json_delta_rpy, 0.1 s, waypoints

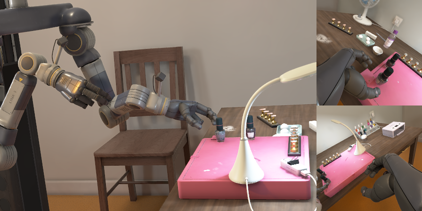R 433 -78 942, 44 65 -61, 83 -56 1, 30, tips 15 24 124, 23 69 126, 6 70 125, -10 40 66, -22 39 60. L 606 199 805, 84 -13 -53, -16 -99 0, 61, tips 15 -9 125, 24 -85 125, 7 -85 125, -10 -40 66, -21 -39 60. Camera 1463 -1200 1226, -58 78 -21, 81 58 -10

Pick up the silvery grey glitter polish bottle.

{"right": {"position": {"x": 0.9, "y": 0.2, "z": 0.0}, "rotation": {"roll": -0.9, "pitch": 0.3, "yaw": 0.2}, "thumb": {"thumb_x": -0.1, "thumb_y": -0.1, "thumb_z": 0.2}, "index": {"index_x": 0.0, "index_y": 0.2, "index_z": 0.0}, "middle": {"middle_x": 0.0, "middle_y": 0.2, "middle_z": 0.1}, "ring": {"ring_x": -0.1, "ring_y": -0.1, "ring_z": -0.4}, "little": {"little_x": 0.8, "little_y": 0.0, "little_z": -0.9}}, "left": {"position": {"x": 30.7, "y": -8.7, "z": -20.0}, "rotation": {"roll": 0.2, "pitch": 0.2, "yaw": -0.1}, "grip": 0.63, "thumb": {"thumb_x": 0.2, "thumb_y": -0.1, "thumb_z": 0.0}, "index": {"index_x": 0.0, "index_y": -0.2, "index_z": 0.0}, "middle": {"middle_x": -0.9, "middle_y": 0.7, "middle_z": 0.0}, "ring": {"ring_x": -0.1, "ring_y": -0.4, "ring_z": 0.2}, "little": {"little_x": 0.3, "little_y": 0.1, "little_z": -1.0}}}
